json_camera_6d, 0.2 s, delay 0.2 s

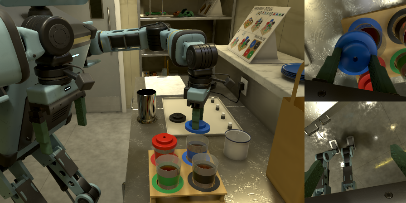R -190 69 509, 1 92 40, -32 38 -87, 110. L 145 64 739, 2 92 39, -39 37 -84, 45. Base. Camera 517, -1 -92 -40
{"right": {"position": [-0.190, 0.069, 0.509], "rotation": [0.948, 0.113, -0.297, -0.318, 0.379, -0.869], "gripper": 0.110}, "left": {"position": [0.145, 0.064, 0.739], "rotation": [0.919, 0.134, -0.371, -0.394, 0.368, -0.843], "gripper": 0.045}, "base": [0.000, 0.000, 0.000]}

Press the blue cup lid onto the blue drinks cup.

{"right": {"position": [-0.190, 0.069, 0.509], "rotation": [0.948, 0.114, -0.297, -0.317, 0.379, -0.869], "gripper": 0.110}, "left": {"position": [0.142, 0.098, 0.726], "rotation": [0.919, 0.131, -0.372, -0.394, 0.367, -0.843], "gripper": 0.042}, "base": [0.000, 0.000, 0.000]}
